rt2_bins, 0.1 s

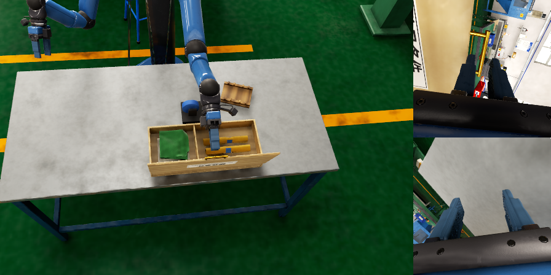R 553 -313 1038, 59 18 -79, -81 4 -59, 61. L 827 572 1176, 87 38 -31, 28 12 95, 23. Base. Camera 1420 626 2312, -48 -7 -88, -28 96 8

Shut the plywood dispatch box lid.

0 128 128 128 128 128 128 90 130 129 128 128 128 128 193 128 128 128
